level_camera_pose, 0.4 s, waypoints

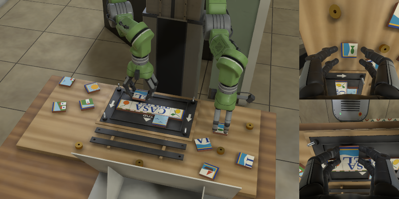R -28 949 1106, 0 100 0, 97 0 -24, 45, tips 18 -30 147, 18 31 146, -18 31 146, -18 -30 146. L 256 946 951, 0 100 0, -24 0 -97, 56, tips 18 36 146, 18 -36 146, -18 -36 146, -18 36 146. Base. Camera 1004, 0 66 75, 100 -1 0
R493737527500600500597500476045t500500500i500500500m500500500r500500500 L564737488500600500476500403056t500500500i500500500m500500500r500500500 B500500500

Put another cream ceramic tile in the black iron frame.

R493740526500600500597500476030t500509498i500488497m500488497r500512497 L564743488501600500475500403056i500499500r500501500
